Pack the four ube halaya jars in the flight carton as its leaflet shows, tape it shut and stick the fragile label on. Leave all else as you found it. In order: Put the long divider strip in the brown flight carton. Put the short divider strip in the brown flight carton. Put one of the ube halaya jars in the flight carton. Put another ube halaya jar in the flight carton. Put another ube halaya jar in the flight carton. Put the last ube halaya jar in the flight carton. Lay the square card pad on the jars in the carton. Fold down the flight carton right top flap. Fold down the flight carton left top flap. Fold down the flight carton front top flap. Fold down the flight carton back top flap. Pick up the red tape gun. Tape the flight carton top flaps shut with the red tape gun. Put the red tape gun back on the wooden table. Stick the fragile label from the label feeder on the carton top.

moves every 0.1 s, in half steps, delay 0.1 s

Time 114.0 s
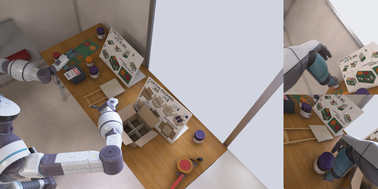C558 R463940491500600500536500593056t521505654i521608655m508554593e474838362 L392887565551557564464582455082t522494653i530391654m506391654e241882544

Rt500503500i500498500
Rt500503500i500499500m500500501
Rt500503500i500496500
Rt500503500i500496500
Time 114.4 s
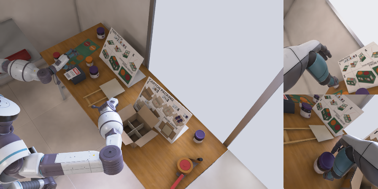C558 R463940491500600500536500593049t522510654i522604655m509554593e474838362 L392887565551557564464582455082t522494653i530391654m506391654e241882544

Rt500503500i500496500
Rt500503500i500496500
Rt500503500i500496500
Rt500504500i500501500
hold
Rt500504500
Rt500506499i500492499m500500499
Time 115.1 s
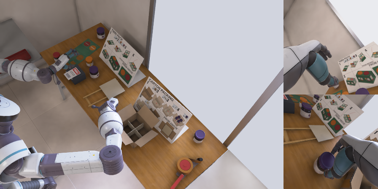C558 R463940491500600500536500593043t521515654i522602655m508554593e474838362 L392887565551557564464582455082t522494653i530391654m506391654e241882544

Rt501519498i502479498m500500496
Rt502531494i504467494
R500500500t502533494i504466494m500500496
Rt503536492i505465492m500500496
Rm500500496
